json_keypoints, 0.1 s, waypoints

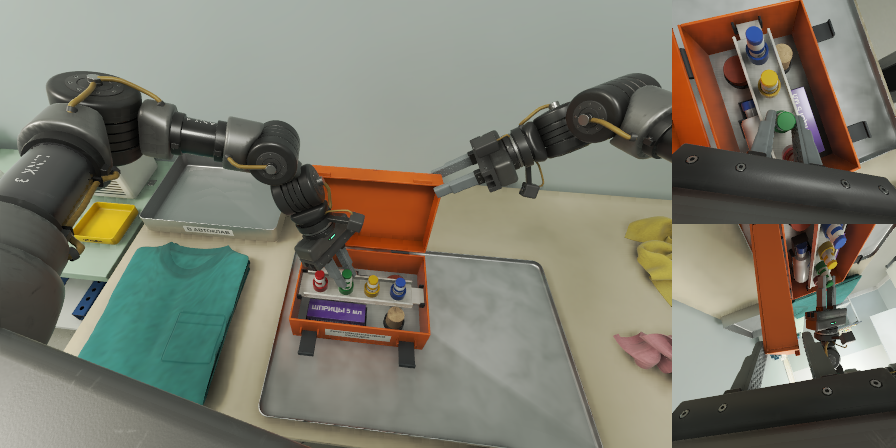R 624 -26 258, -22 79 -57, -97 -19 12, 46. L 455 109 113, -16 -47 -87, -94 33 0, 21. Base. Camera 124 23 687, 61 19 -77, 30 -95 0
{"right": {"points": [651.5, -120.4, 326.6, 656.4, -19.5, 254.0, 592.5, -31.8, 262.2]}, "left": {"points": [474.7, 165.6, 217.5, 435.7, 116.1, 113.3, 474.7, 102.5, 113.4]}, "base": [0.0, 0.0, 0.000]}

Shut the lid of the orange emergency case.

{"right": {"points": [650.6, -120.4, 326.4, 656.2, -19.6, 253.8, 592.3, -31.7, 261.6]}, "left": {"points": [475.3, 166.7, 207.1, 436.9, 116.8, 103.1, 473.3, 103.7, 103.2]}}
